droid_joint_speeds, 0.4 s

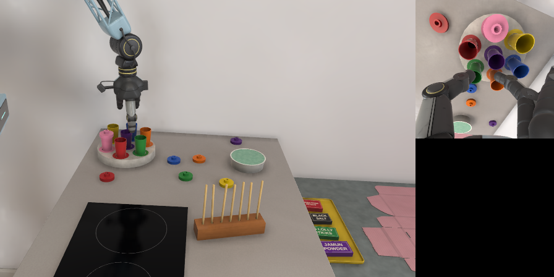R joints -29 27 -4 122 6 27 -69, 556 244 145, 5 4 -100, 1 100 4, 37, tips 0 -31 176, 30 123 158, 0 29 178, -30 122 160. Torso joints 661. Camera 452 -1009 687, 27 86 -43, 96 -27 7

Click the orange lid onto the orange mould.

[0.26, 0.30, 0.02, -0.48, 0.07, 0.22, -0.28, 0.76, 0.000, 0.000, 0.000, 0.000, 0.003, -0.001, 0.000, 0.000, 0.000, 0.000, 0.000, 0.000, 0.001]
